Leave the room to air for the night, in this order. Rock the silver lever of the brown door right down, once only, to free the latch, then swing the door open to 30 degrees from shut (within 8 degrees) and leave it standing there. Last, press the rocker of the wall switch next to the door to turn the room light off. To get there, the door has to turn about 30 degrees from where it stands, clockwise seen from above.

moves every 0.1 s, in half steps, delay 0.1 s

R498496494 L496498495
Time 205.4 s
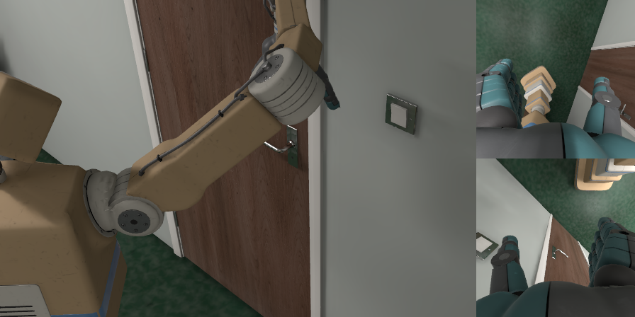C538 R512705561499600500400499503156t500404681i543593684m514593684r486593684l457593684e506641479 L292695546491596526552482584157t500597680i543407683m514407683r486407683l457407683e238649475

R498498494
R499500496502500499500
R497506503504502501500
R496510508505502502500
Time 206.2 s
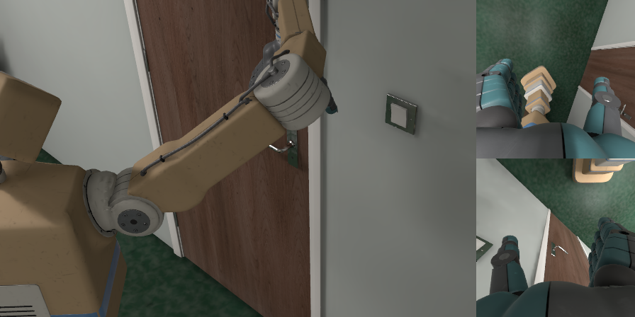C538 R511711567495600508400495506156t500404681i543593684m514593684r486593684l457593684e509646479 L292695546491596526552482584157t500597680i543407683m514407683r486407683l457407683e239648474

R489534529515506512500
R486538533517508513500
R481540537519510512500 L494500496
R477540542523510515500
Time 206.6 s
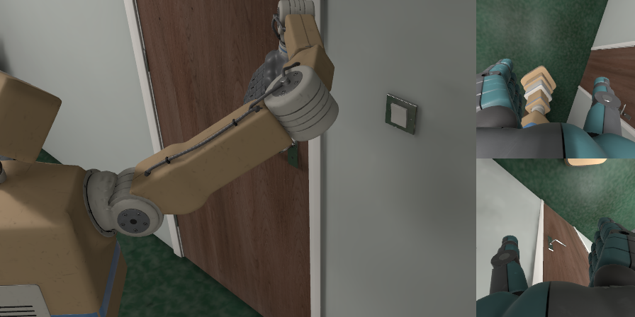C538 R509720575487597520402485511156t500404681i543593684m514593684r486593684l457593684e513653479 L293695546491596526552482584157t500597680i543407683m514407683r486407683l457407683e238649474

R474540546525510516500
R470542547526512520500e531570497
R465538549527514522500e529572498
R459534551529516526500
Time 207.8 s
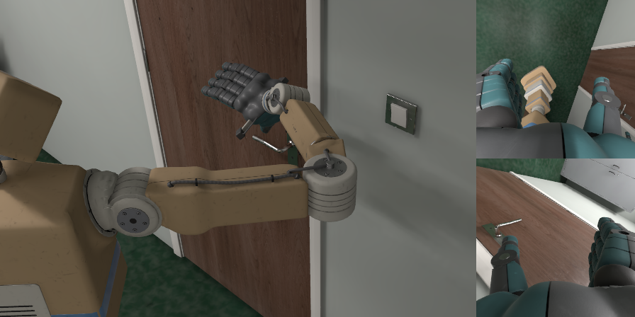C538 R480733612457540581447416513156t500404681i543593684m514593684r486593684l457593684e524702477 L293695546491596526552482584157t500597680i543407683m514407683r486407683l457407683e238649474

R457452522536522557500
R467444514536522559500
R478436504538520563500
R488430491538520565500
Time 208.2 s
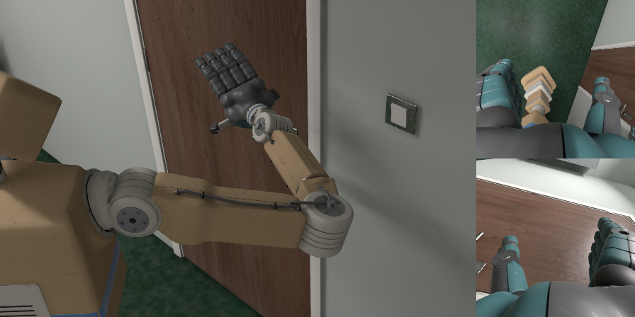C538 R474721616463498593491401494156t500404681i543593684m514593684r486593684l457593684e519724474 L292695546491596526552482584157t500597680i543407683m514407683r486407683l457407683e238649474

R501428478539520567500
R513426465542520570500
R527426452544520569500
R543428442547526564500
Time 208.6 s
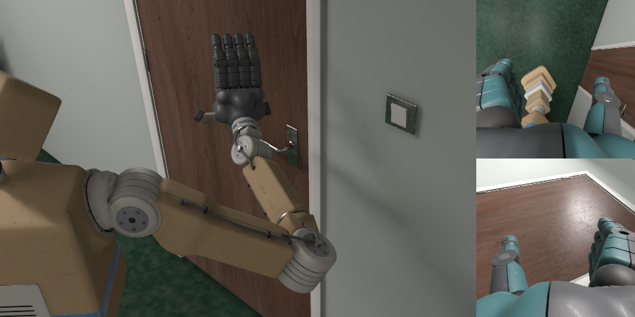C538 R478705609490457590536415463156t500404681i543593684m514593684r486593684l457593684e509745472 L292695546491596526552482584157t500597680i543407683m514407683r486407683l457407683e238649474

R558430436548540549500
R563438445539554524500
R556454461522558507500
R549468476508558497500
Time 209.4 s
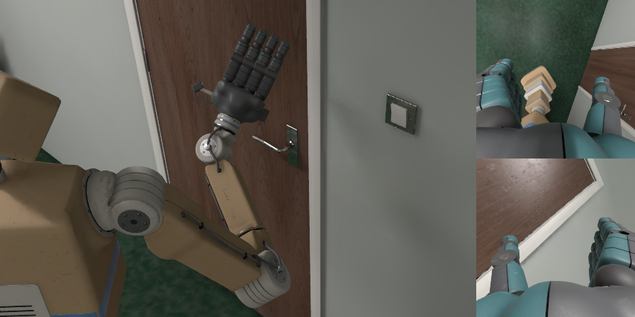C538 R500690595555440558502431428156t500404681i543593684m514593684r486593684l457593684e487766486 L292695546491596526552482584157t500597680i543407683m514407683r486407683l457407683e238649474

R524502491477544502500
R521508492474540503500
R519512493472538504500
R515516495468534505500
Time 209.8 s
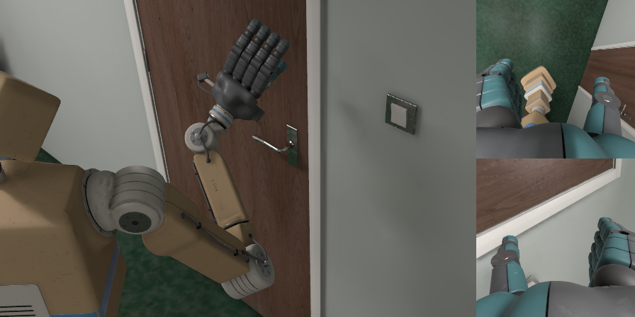C538 R505693593572452549482418446156t500404681i543593684m514593684r486593684l457593684e479769495 L292695546491596526552482584157t500597680i543407683m514407683r486407683l457407683e238649474

R509518497464530507500
R504520499465526509500
R501522502465522509500
R497526503462518507500
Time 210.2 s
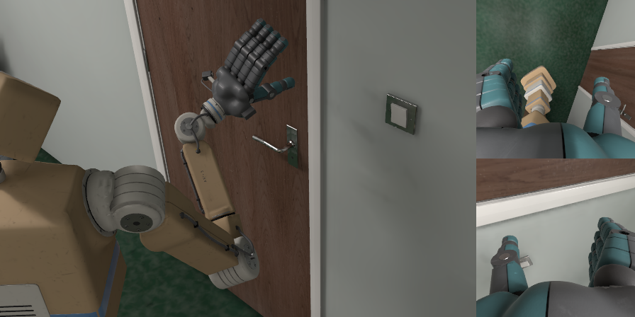C538 R506698594584469545479406474156t500404681i543593684m514593684r486593684l457593684e471770504 L292695546491596526552482584157t500597680i543407683m514407683r486407683l457407683e238649474

R493530505460514508500
R489538510459510511500
R482556519457502516500
R468592535453492523500
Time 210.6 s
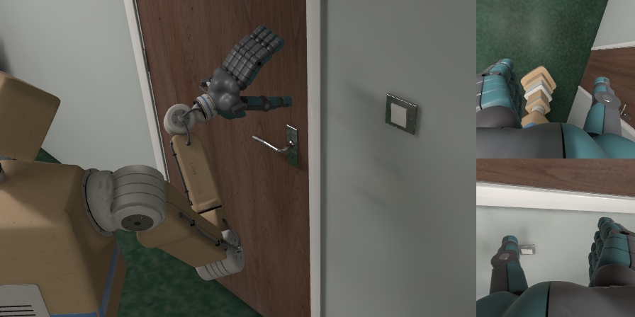C538 R503708597588491546486401507156t500404681i543593684m514593684r486593684l457593684e463771510 L292695546491596526552482584157t500597680i543407683m514407683r486407683l457407683e238649474

R456626548456482531500
R448638549464476535500
R444636539475476537500
R443628529483478536500
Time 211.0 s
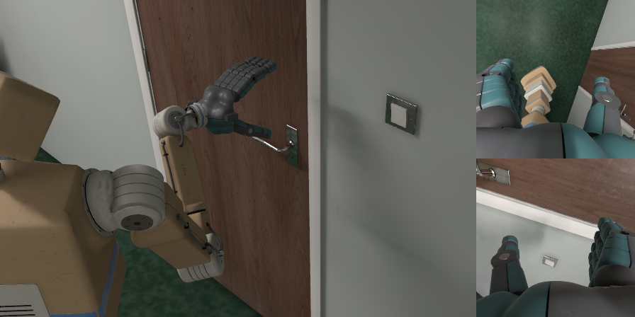C538 R491738608578526557506406534156t500404681i543593684m514593684r486593684l457593684e452775509 L292695546491596526552482584157t500597680i543407683m514407683r486407683l457407683e238649474

R444620521488482536500
R447608513489484534500
R450594508490486531500
R452582503491488529500
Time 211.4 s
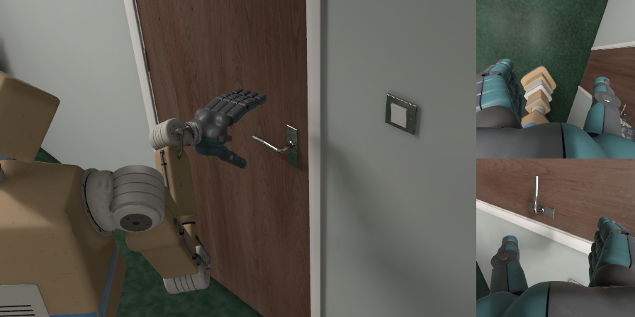C538 R478763612562548562523413544156t500404681i543593684m514593684r486593684l457593684e445778504 L292695546491596526552482584157t500597680i543407683m514407683r486407683l457407683e238649474

R455570499492492526500
R461558497493494522500
R467546497494494519500
R475534496497494516500
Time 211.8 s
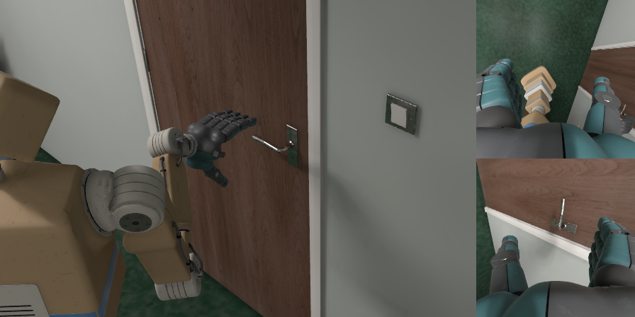C538 R468777612550561561535421550156t500404681i543593684m514593684r486593684l457593684e441779501 L292695546491596526552482584157t500597680i543407683m514407683r486407683l457407683e238649474

R483522495498496511500
R492512495
R497504497
hold
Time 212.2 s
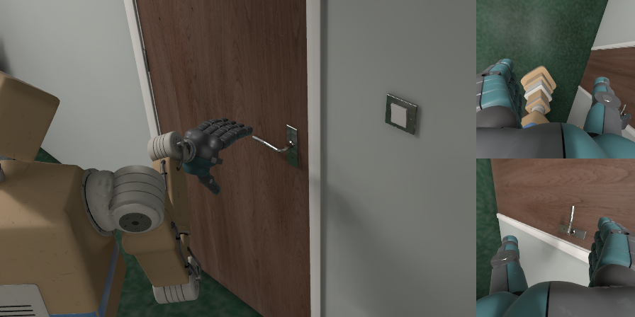C538 R465780611546564562538423551156t500404681i543593684m514593684r486593684l457593684e440780499 L292695546491596526552482584157t500597680i543407683m514407683r486407683l457407683e238649474

hold
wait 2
R503496497
R505494496
hold
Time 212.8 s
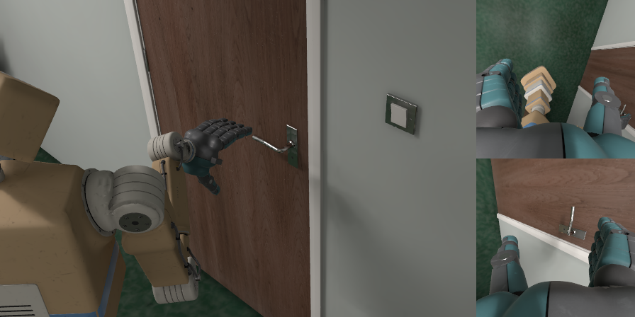C538 R465780611546564562538423551156t500404681i543593684m514593684r486593684l457593684e440779500 L292695546491596526552482584157t500597680i543407683m514407683r486407683l457407683e238649474

R503496497
hold
hold
R510496509499500504500t500502500i500497500m500497500r500497500l500497500
R516492522500500506500t500508500i500492500m500492500r500492500l500492500
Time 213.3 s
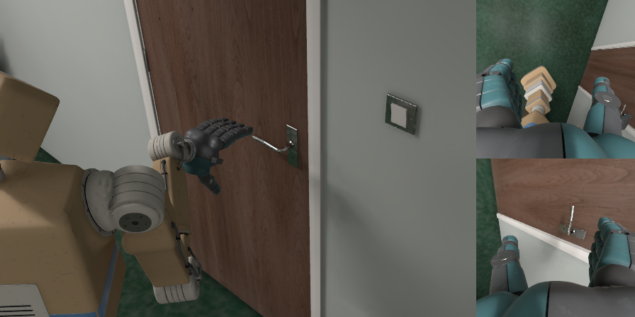C538 R466780612545565562539424552156t500404681i543592684m514592684r486592684l457592684e442779501 L292695546491596526552482584157t500597680i543407683m514407683r486407683l457407683e238649474

R524492532501498508500t500512500i500488500m500488500r500488500l500488500
R529494538501498508500i500489500m500489500r500489500l500489500
R532492542502498506500t500510499i500489500m500489500r500489500l500489500
R530492540502498506500t500510499i500489500m500489500r500489500l500489500
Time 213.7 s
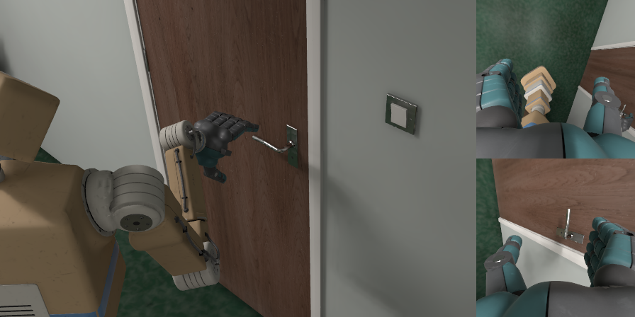C538 R472779621541566562542425552137t500416681i543579684m514579684r486579684l457579684e454774508 L292695546491596526552482584157t500597680i543407683m514407683r486407683l457407683e238649474

R529498538501500508500t500510499i500489499m500489499r500489499l500489499
R531500540503500508500t500510499i500490499m500490499r500490499l500490499
R533504539503498508500t500511500i500489500m500489500r500489500l500489500
R533510537503498508500t500511500i500488500m500488500r500488500l500488500
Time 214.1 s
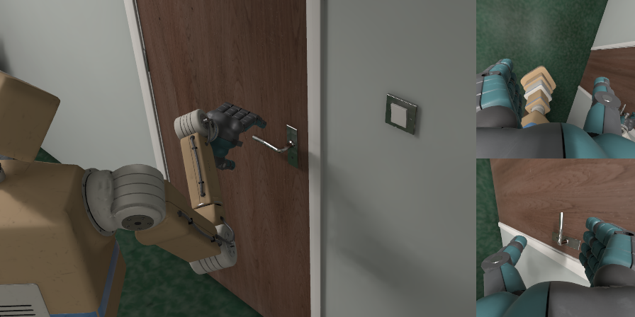C538 R478780630537568563546428551114t500427680i543566683m514566683r486566683l457566683e464769514 L292695546491596526552482584157t500597680i543407683m514407683r486407683l457407683e238649475

R532512535502498506500t500512500i500487500m500487500r500487500l500487500
R533516533502498506500t500512500i500488500m500488500r500488500l500488500
R531520531503498508500t500511500i500488500m500488500r500488500l500488500
R530526530503500508500t500512500i500488500m500488500r500488500l500488500
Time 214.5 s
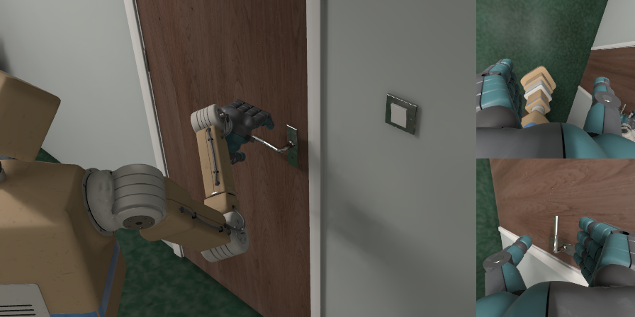C538 R485784639533570563549430551088t500439681i543552684m514552684r486552684l457552684e469764518 L292695546491596526552482584157t500597680i543407683m514407683r486407683l457407683e238649475

R529528528502500506500t500512500i500488500m500488500r500488500l500488500
R528530524502498506500t500512500i500488500m500488500r500488500l500488500
R525530521502498506500t500512500i500488500m500488500r500488500l500488500
R523526517502498506500t500512500i500488500m500488500r500488500l500488500
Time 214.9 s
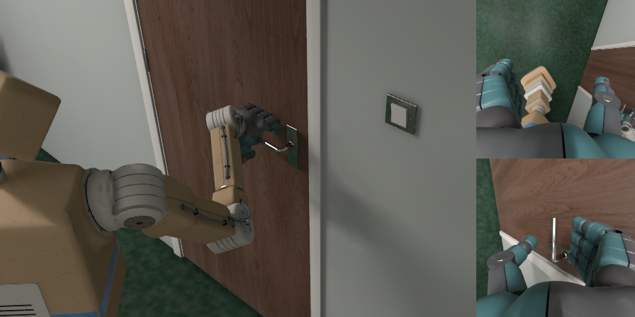C538 R491791645530571564553432551062t500450681i543538684m514538684r486538684l457538684e472761521 L292695546491596526552482584157t500597680i543407683m514407683r486407683l457407683e238649474

R519522512501498504500t500512500i500495500m500495500r500495500l500495500
R514518510t500512500i500494500m500494500r500494500l500494500
R508512505t500512500i500491500m500491500r500491500l500491500
R505506502t500513500i500488500m500488500r500488500l500488500
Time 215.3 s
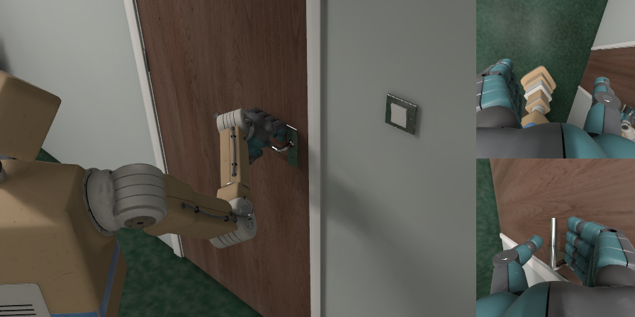C538 R494796648528571565553433551041t500462681i543529684m514529684r486529684l457529684e473759523 L292695546491596526552482584157t500597680i543407683m514407683r486407683l457407683e238649474

R503502501t500513500i500488500m500488500r500488500l500488500
R500498500t500513500i500489500m500489500r500489500l500489500
Rt500513500i500495500m500495500r500495500l500495500
Rt500502500i500499500m500499500r500499500l500499500
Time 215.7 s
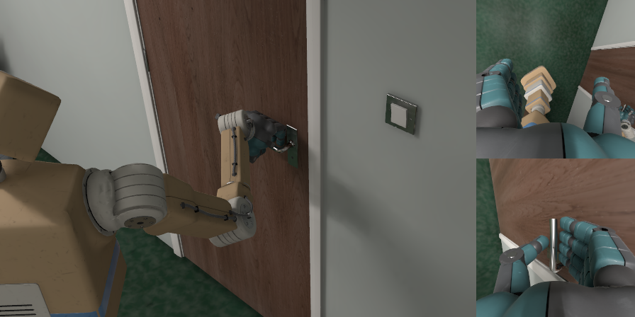C538 R494797648528571565553432551015t500475681i543517684m514517684r486517684l457517684e473759523 L292695546491596526552482584157t500597680i543407683m514407683r486407683l457407683e238649474

Rt500507498i500497499m500497499r500497499l500497499
R501496497t500512495i500494498m500494498r500494498l500494498
Rt500519492i500491497m500491497r500491497l500491497
hold
Ri500493498m500493498r500493498l500493498
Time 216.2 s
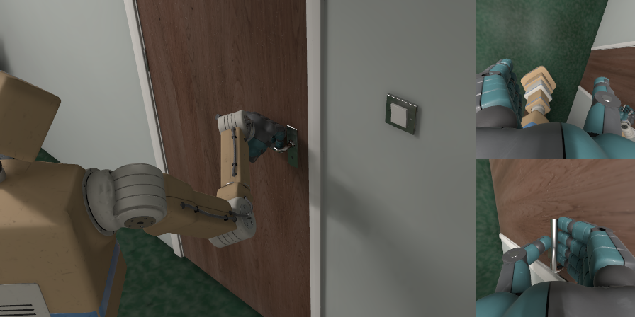C538 R494797648528571565553432551008t500479680i543513683m514514683r486513683l457513683e473759523 L292695546491596526552482584157t500597680i543407683m514407683r486407683l457407683e238649474

hold
hold
Rt500515494
R499492496i500494498m500494498r500494498l500494498
Rt500514494
R499492496i500495498m500495498r500495498l500495498
Rt500513495
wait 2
R497500497491500493500t500518492i500493497m500493497r500493497l500493497
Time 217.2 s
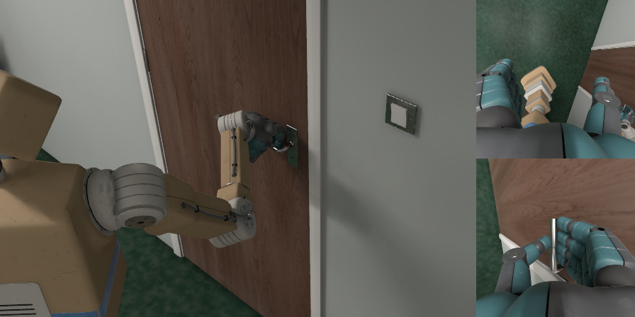C538 R494797648528571565554432550008t500479680i543513683m514513683r486513683l457513683e473759523 L292695546491596526552482584157t500597680i543407683m514407683r486407683l457407683e238649474

R497510497481500483500t500520492i500492497m500492497r500492497l500492497
R497518497478500480500t500520491
R499524496478500480500
R501524496478500480500
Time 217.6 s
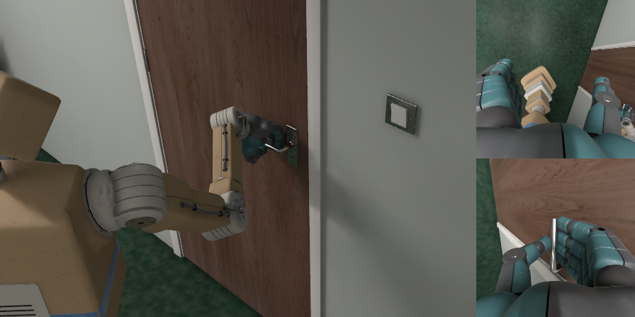C538 R494800648538574555545433559008t500479679i543513683m514513683r486513683l457513683e466758529 L292695546491596526552482584157t500597680i543407683m514407683r486407683l457407683e238649474

R502524495476500481500
R504526492476500481500
R505528490476498481500
R507528489476498481500
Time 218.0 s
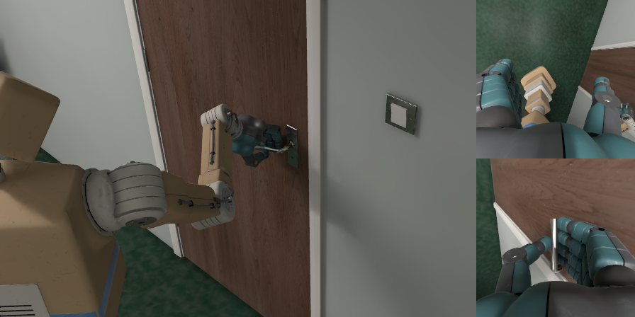C538 R495804648549575544535437569007t500480679i543513683m514513683r486513683l457513683e460754536 L292695546491596526552482584157t500597680i543407683m514407683r486407683l457407683e238649475

R507526489476500481500
R508526486476500481500
R509526484477500483500t500517493i500491496m500491496
R509526484480500486500
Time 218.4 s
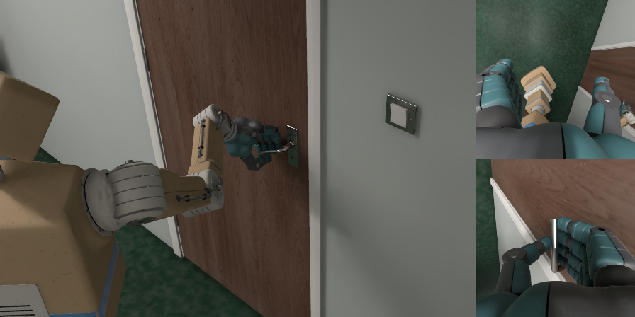C538 R496807647559573533527443578006t500481678i543513683m514513683r486513683l457513683e454750543 L292695546491596526552482584157t500597680i543407683m514407683r486407683l457407683e238649474

R509522484483500487500
R507518485486500492500
hold
hold
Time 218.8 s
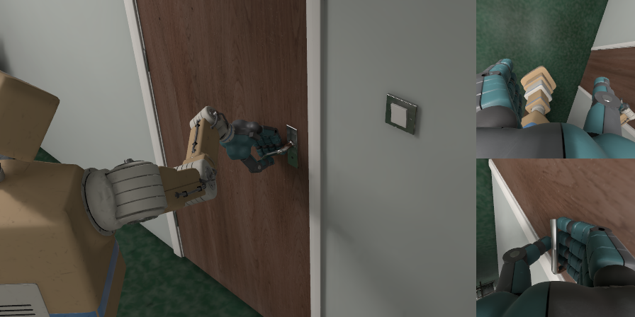C538 R497809647564572528524447581005t500482678i543513683m514513683r486513683l457513683e452747546 L292695546491596526552482584157t500597680i543407683m514407683r486407683l457407683e238649474

R480510469496504499500
R455510453496510501500
R432506442502512506500t500515495i500490496m500490496
R425498446510514511500
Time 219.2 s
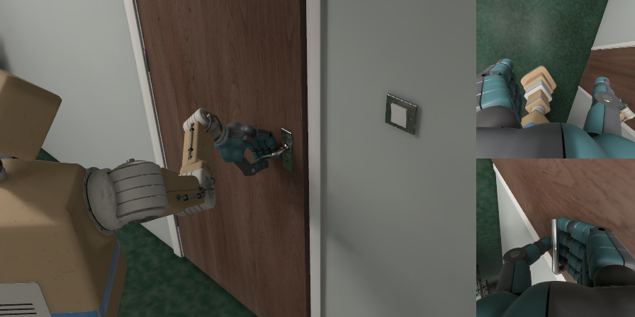C538 R488809640564572527530445578005t500482678i543513683m514513683r486513683l457513683e449755539 L292695547491596526552482584157t500597680i543407683m514407683r486407683l457407683e238649474

R434494458512514517500
R447490470516512520500
R460488478516510520500
R466488483515508518500
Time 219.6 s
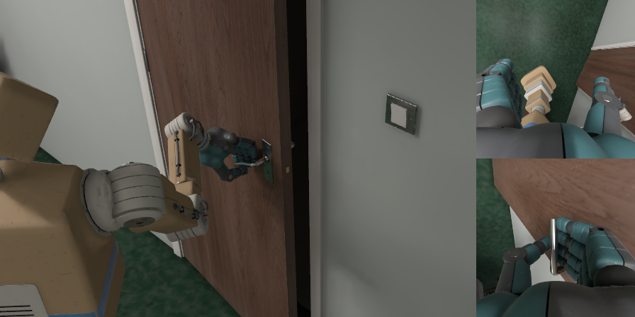C538 R475805634556577532545440566004t500481679i543511682m514511682r486511682l457511682e446763530 L291695546491596526552482584157t500597680i543407683m514407683r486407683l457407683e238649474

R469486484515508518500
R466484483515508518500
R466482483514506516500
R466482483514506516500
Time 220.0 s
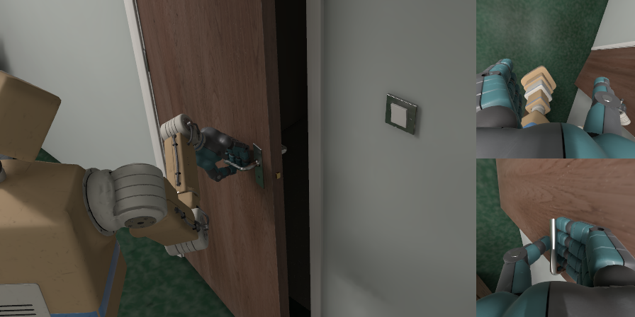C538 R468802631547578540557438554004t500481679i543511682m514511682r486511682l457511682e445768524 L292695546491596526552482584157t500597680i543407683m514407683r486407683l457407683e238649474

R468482482512506515500t500517492i500493497m500494497
R470482483511506513500
R470482483511506513500
R470482481510506511500
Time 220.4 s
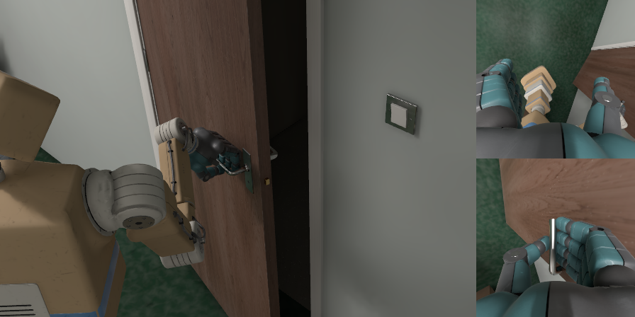C538 R461799628541578548567439543004t500480680i543510682m514510682r486510682l457510682e442772518 L292695546491596526552482584157t500597680i543407683m514407683r486407683l457407683e238649475

R467484480508504510500
R465486481503504509500
R468488482500506506500
R471488485497504503500
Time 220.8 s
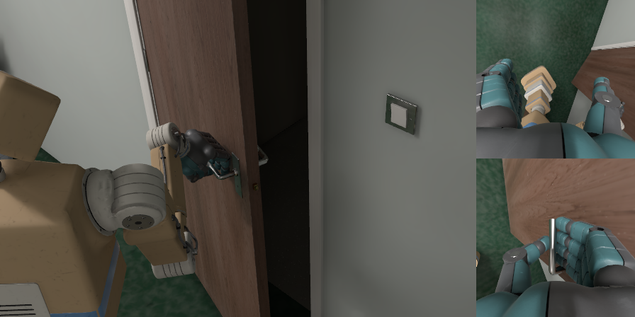C538 R453797624538578550573442536004t500480680i543510682m514510682r486510682l457510682e436774513 L292695546491596526552482584157t500597680i543407683m514407683r486407683l457407683e238649474

R479488489496502501500
R486488490497502503500t500514494i500496498m500496499r500496499l500496499
R493488492t500505499i500499500m500499500r500499500l500499500
R496488495t500500499i500501500m500501500r500501500l500501500
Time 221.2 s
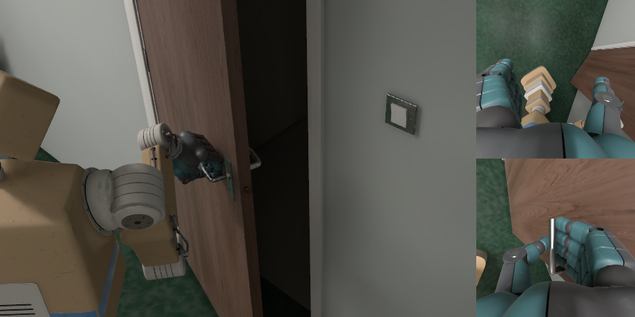C538 R449797623538579549575443534005t500479680i543510682m514510682r486510682l457510682e432774513 L292695546491596526552482584157t500597680i543407683m514407683r486407683l457407683e238649474

R498488494t500500499i500502500m500502500r500502500l500502500
Rt500500499i500503500m500503500r500503500l500503500
Rt500501499i500503500m500503500r500503500l500503500
Rt500498498i500508500m500508500r500508500l500508500
